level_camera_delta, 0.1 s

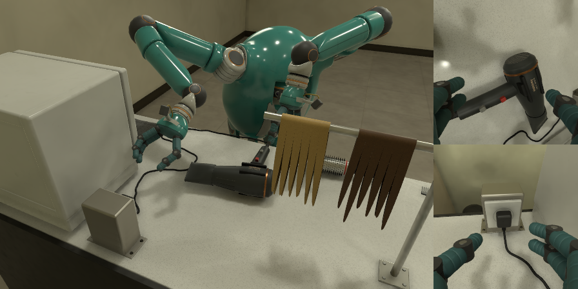R -178 493 675, -47 43 -77, -87 -6 49, 57, tips 0 -38 145, 12 36 146, -12 36 146. L 178 486 769, -24 91 -35, -59 -42 -69, 100, tips 0 59 146, 12 -59 146, -12 -58 147. Camera 632, 0 55 84, 100 1 0

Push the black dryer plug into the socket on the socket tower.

done
